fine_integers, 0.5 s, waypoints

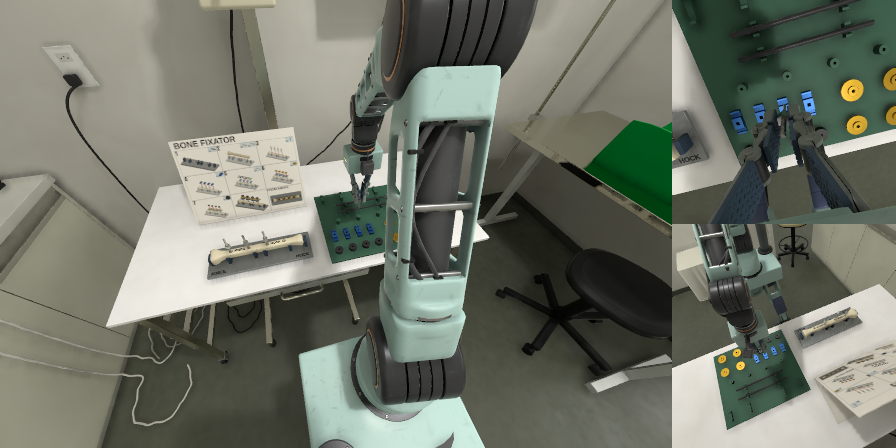R 502 -98 915, 2 -3 -100, -1 -100 3, 12. Base. Camera -5 115 1421, 62 -16 -76, -26 -97 0
50164,-9840,91539,31066,-97,288,1183,0,0,0

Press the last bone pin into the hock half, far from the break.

47429,9450,90534,31254,-119,94,0,-2,-2,0
